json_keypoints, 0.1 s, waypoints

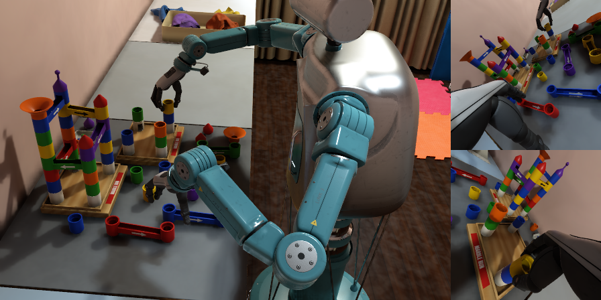R 557 -309 867, 0 0 -100, 87 50 0, 34, tips 14 20 124, 21 70 126, 4 69 126. L 458 249 899, 0 0 -100, -77 64 0, 96, tips 15 12 123, 21 -106 124, 4 -106 125. Base. Camera 302 1092 1663, 3 -82 -57, -100 -6 4
{"right": {"points": [557.4, -308.7, 987.0, 533.9, -322.0, 867.0, 580.8, -295.1, 867.0], "thumb": [13.9, 20.2, 124.3], "index": [21.2, 69.5, 125.5], "middle": [3.7, 69.1, 125.6]}, "left": {"points": [458.6, 249.0, 1019.2, 413.7, 285.8, 899.2, 502.8, 211.6, 899.1], "thumb": [15.2, 12.0, 123.1], "index": [21.2, -105.7, 124.2], "middle": [4.1, -106.2, 125.3]}, "base": [0.0, 0.0, 0.000]}

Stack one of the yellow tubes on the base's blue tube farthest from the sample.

{"right": {"points": [556.9, -309.0, 985.8, 531.6, -323.3, 865.8, 582.6, -294.0, 865.9], "thumb": [13.9, 16.8, 124.3], "index": [21.2, 73.1, 125.5], "middle": [3.7, 73.7, 125.6]}, "left": {"points": [458.5, 247.6, 1018.7, 413.6, 284.6, 898.7, 503.8, 211.6, 898.6]}, "base": [-0.1, -0.3, 0.000]}
